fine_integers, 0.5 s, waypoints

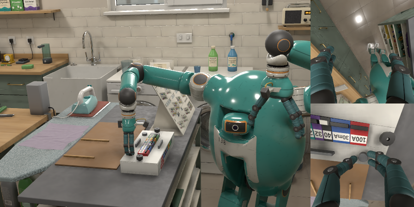R 375 -353 972, 1 0 -100, 76 64 0, 24, tips 0 -21 146, 12 20 147, -12 21 147. L 409 305 1241, 0 0 -100, 0 -100 0, 126, tips 0 75 145, 12 -74 147, -12 -74 147. Base. Camera 1362 771 1647, -68 -67 -30, -69 72 -5
37489,-35306,97202,13203,28405,-3,2382,0,-2057,14589,1152,1963,14679,-1151,2108,14698,40948,30486,124117,31396,14,39,12610,0,7513,14545,1152,-7407,14654,-1151,-7407,14654,0,0,0

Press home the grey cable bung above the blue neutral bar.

39355,-33793,98306,13203,28395,-13,2886,0,-2433,14582,1152,2294,14676,-1151,2208,14698,40918,30523,124137,31394,17,46,12610,0,7513,14545,1151,-7407,14654,-1152,-7407,14654,-7,-2,1
